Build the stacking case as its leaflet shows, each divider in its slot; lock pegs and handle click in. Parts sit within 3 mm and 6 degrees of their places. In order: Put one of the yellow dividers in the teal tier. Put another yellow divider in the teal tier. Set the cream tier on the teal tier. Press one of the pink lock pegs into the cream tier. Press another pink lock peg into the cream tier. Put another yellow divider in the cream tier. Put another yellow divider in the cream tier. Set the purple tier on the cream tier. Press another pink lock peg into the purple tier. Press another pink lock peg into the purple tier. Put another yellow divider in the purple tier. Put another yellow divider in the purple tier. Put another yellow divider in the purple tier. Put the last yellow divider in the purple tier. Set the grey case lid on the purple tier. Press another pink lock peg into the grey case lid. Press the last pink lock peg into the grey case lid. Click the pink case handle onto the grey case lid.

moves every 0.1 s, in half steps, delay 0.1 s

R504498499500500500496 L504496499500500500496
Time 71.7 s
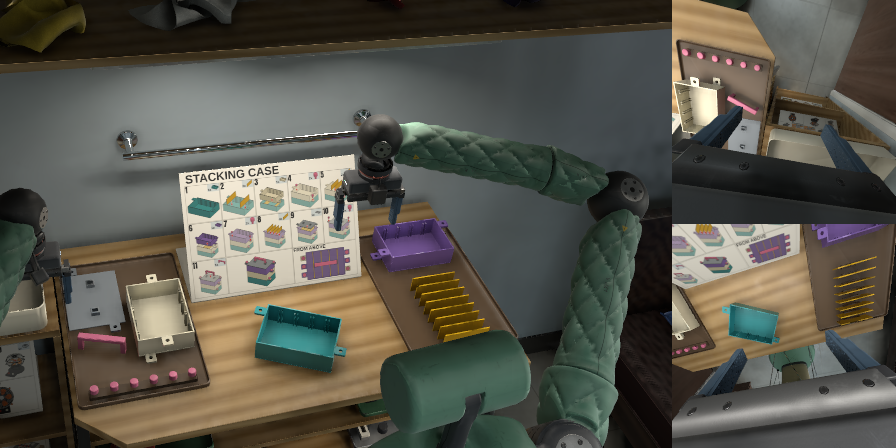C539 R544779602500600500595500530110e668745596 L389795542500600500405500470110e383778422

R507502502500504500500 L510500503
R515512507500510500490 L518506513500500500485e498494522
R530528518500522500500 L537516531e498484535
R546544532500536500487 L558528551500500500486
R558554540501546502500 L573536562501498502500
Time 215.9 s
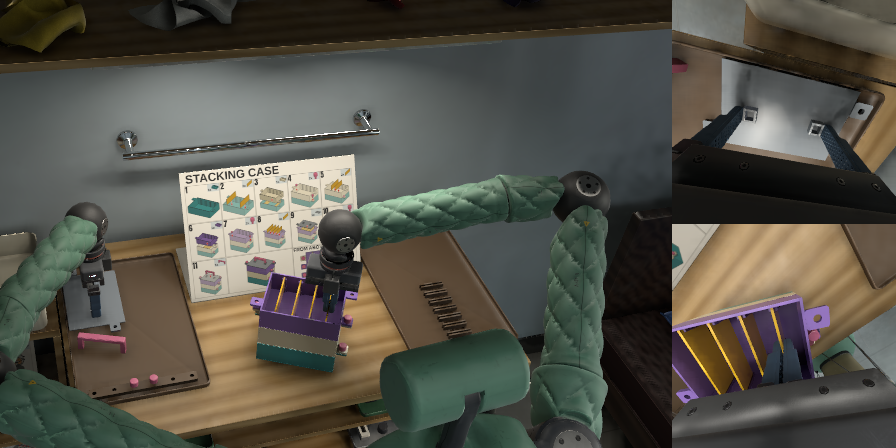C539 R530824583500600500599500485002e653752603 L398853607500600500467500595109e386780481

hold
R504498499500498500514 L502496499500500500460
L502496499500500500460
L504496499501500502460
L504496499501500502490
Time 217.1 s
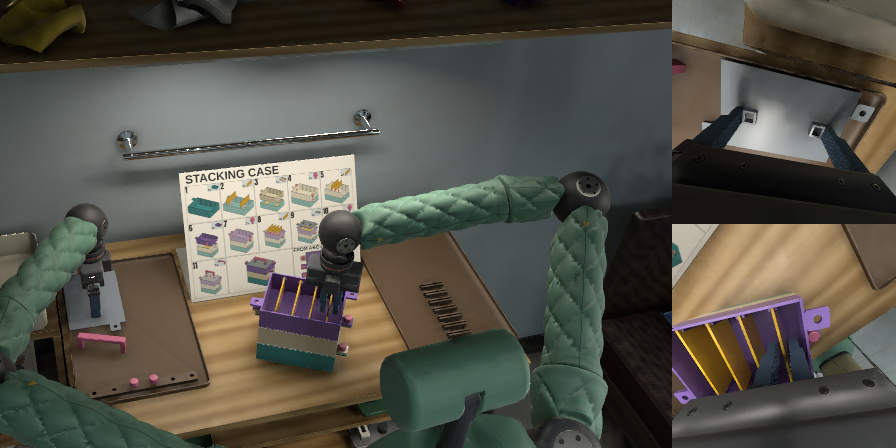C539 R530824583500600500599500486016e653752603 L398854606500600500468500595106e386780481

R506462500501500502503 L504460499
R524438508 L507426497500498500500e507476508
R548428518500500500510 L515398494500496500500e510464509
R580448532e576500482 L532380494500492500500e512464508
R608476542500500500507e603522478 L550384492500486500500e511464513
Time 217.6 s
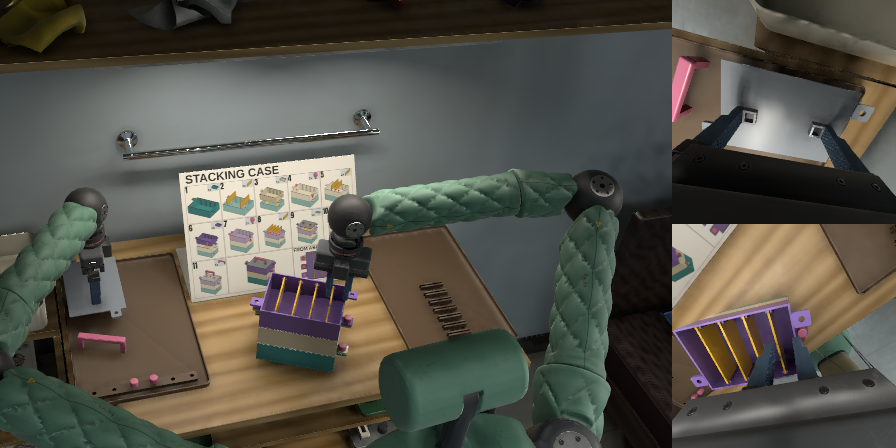C539 R535813585500600500599500486026e660748600 L400840606500600500466500594106e387775480

R619492549e610536475 L577402490500480500500e514464514
R620496551499500498507e609540472 L598422487500474500500e515466518
R620498551e605542467 L614448480498470501500e515470522
R617498548500500500506e599540462 L621468480498468501500e516474526
R609498544e590540462 L626476478500466500500e518474532
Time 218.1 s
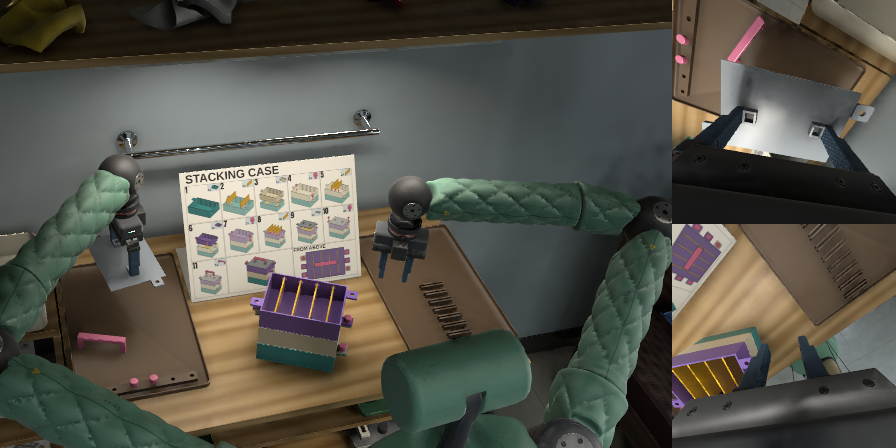C539 R566810598500600500599500486040e692756591 L421816603499600500447500585106e389765480

R598498540499500498503e574536463 L629478479499466498500e520472535
R581498533e555530471 L627476480499466498500e524470540
R563498525e541524478 L627478480499466498500e528466545
R542498516502500499500 L629478479500466500500e531464548
R525498510 L629478479500466500500e536460550
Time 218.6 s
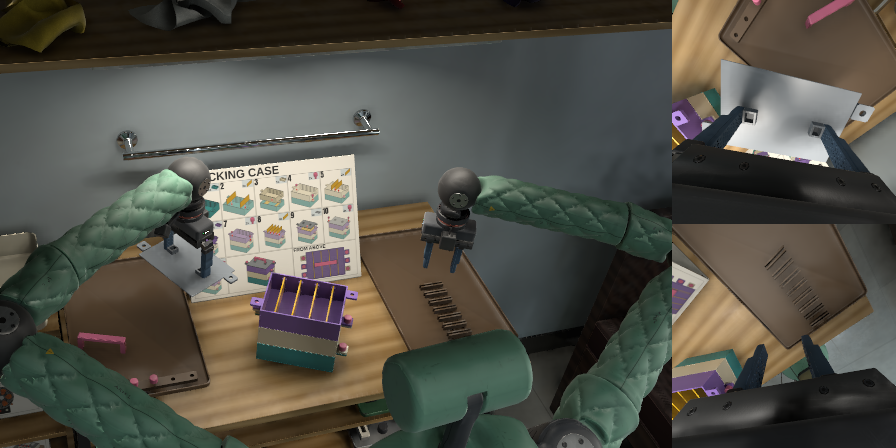C539 R591810609500600499599500486049e713765580 L456811597499600500423500563106e395756486

R511498502 L626478478499466498500e541458553
L623478479499466498500e544456554
R499496498 L624480478499466498500e550456558
L621486480501468497500e554458557
L611498482502470499500e553464555
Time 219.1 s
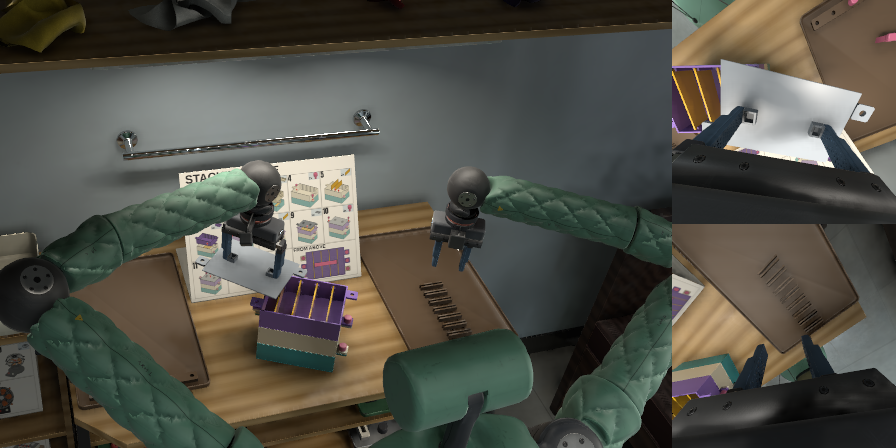C539 R594810610500600500599500486049e716766578 L490805592499600499406500535106e406743498

L592512484500474500500e546476553
L563528487499482498500e532494546
L535536491501490497500e517506534
L515532494e507512525
L505522496
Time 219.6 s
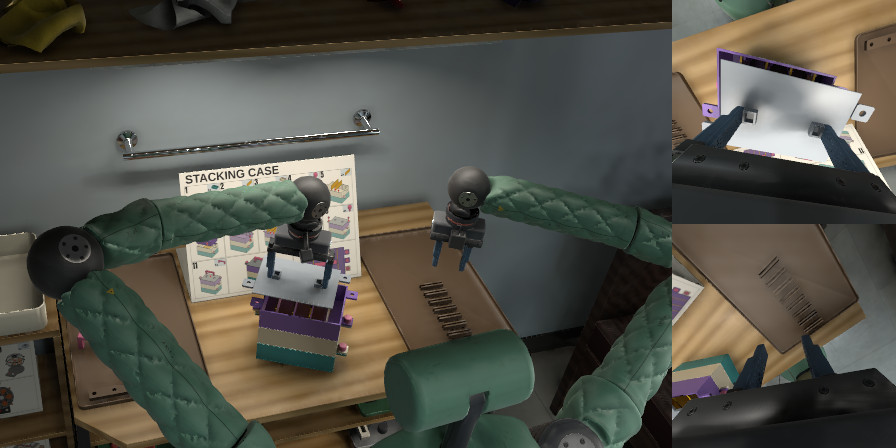C539 R594810610500600500599500486049e715766578 L512810588499600500401499515106e416736508

L501508497
hold
hold
hold
hold
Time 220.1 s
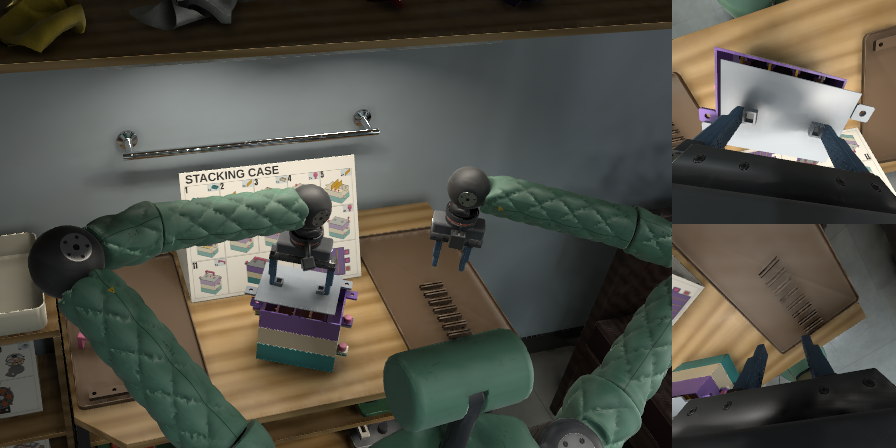C539 R594810610500600500599500486049e716766578 L513814588500600500401500515106e416737510

hold
hold
R494496496 L495498498
hold
hold
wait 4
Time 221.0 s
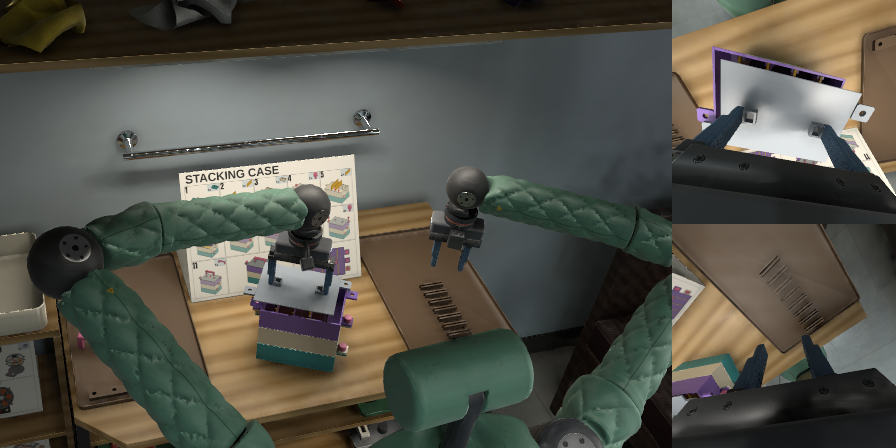C539 R594810610500600500599500486049e715766578 L512814588500600500401500515106e416737509

hold
L507500491
L515502484500498500500
L517504483
L515504484
L507504491
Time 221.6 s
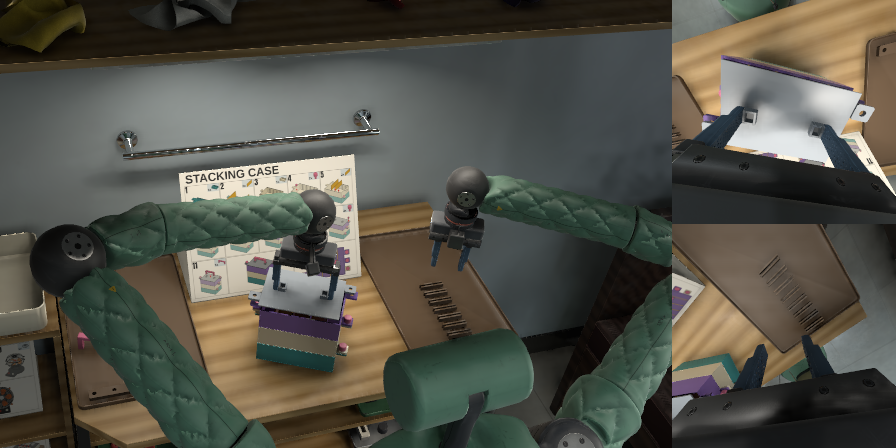C539 R594810610500600500599500486049e715766578 L516815586500600500401500514106e417737510

L500504496
L499506498
L499504498
hold
hold
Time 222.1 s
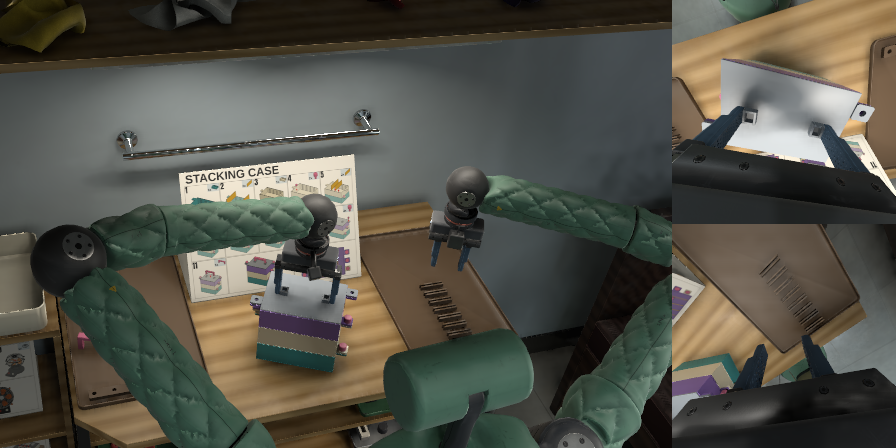C539 R594810610500600500599500486049e715765578 L516817585500600500401500514106e417738511

L499498496498500501510
hold
hold
L499498498
hold
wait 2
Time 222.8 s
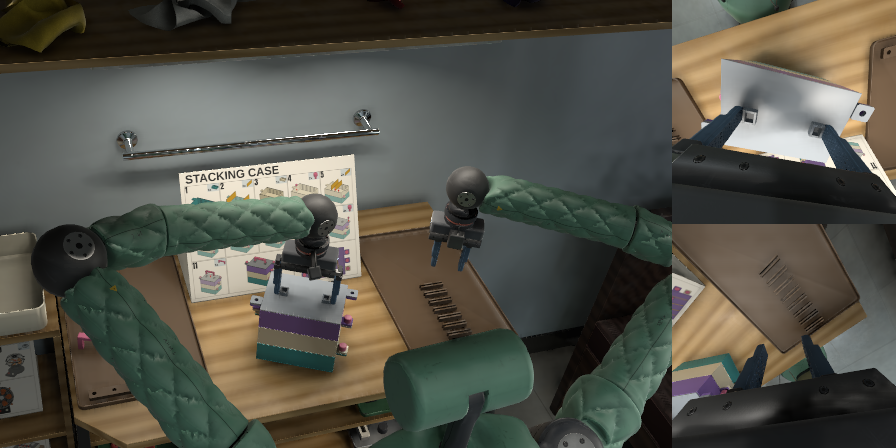C539 R594810610500600500599500486049e715766578 L516817585500600499401500514110e417738511

hold
L499480496
L493462494502502499492e501492491
L469450475502510499500e482494464
L442448454500516500481e458508439
L416478438500522500500e437534423
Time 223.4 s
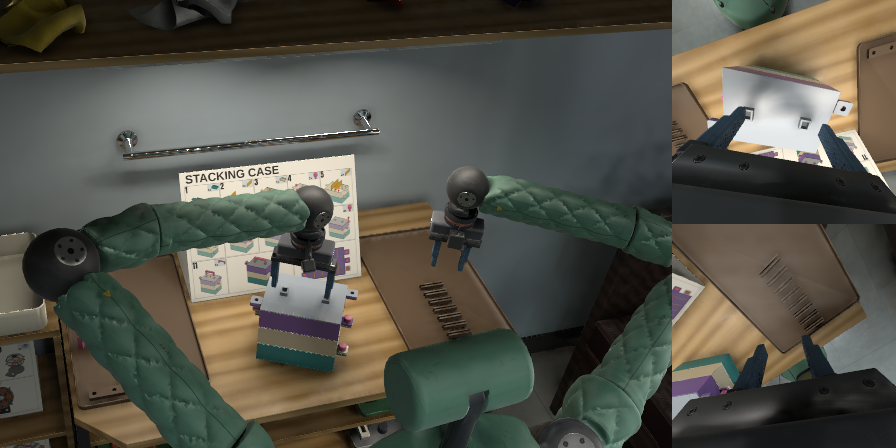C539 R594810610500600500599500486049e715766578 L512809582500600500402500519092e415736506

L402514428500528500488e427554414
L393534427500530500500e424570407
L392540430498530501488e426576402
L392542434498530501500e437578402
L390540441501530502488e445582399
